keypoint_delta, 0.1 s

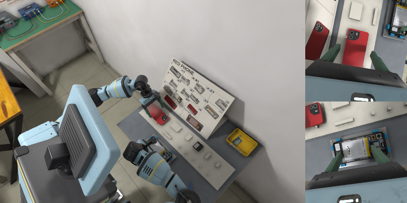R -101 991 343, 40 86 33, 65 -1 -76, 87. L -87 970 578, 32 87 -38, -76 0 -65, 92. Base. Camera 1025, -9 83 55, 99 11 0

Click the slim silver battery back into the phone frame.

R499501500496500504504499495 L500499500 B500500500
